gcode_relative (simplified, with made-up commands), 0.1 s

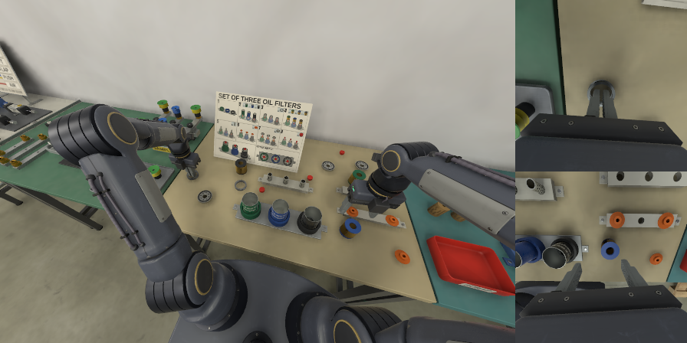R 352 -209 152, 0 0 -100, 10 -100 0, 74. L 447 434 18, 0 0 -100, 0 -100 0, 5. Base. Camera 47 20 621, 62 16 -77, 25 -97 0

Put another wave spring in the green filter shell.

T2 G91 G1 X-0.8 Y-0.3 Z-0.9 A-0.1 B0.3 C0.0 S19.3
